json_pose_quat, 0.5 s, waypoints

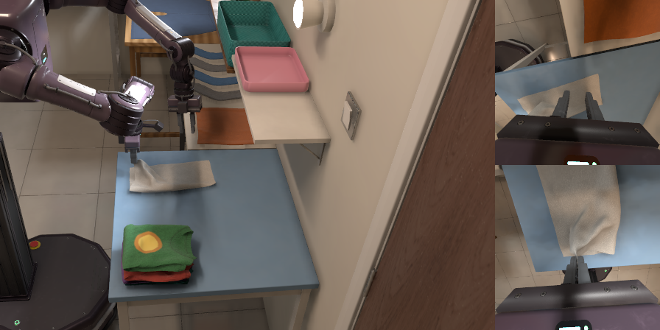R 359 34 76, 0 3 -100, -1 -100 -3, 2. L 543 139 121, 9 -25 -97, 96 -24 15, 30. Base. Camera 440 -1365 1203, 17 76 -63, 99 -14 9
{"right": {"position": [0.359, 0.034, 0.076], "rotation": [0.017, -1.000, 0.004, 0.001], "gripper": 0.002}, "left": {"position": [0.543, 0.139, 0.121], "rotation": [0.125, 0.787, 0.603, -0.041], "gripper": 0.030}, "base": [0.000, 0.000, 0.000]}

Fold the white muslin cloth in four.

{"right": {"position": [0.351, 0.054, 0.045], "rotation": [0.000, -1.000, 0.003, 0.000], "gripper": 0.003}}
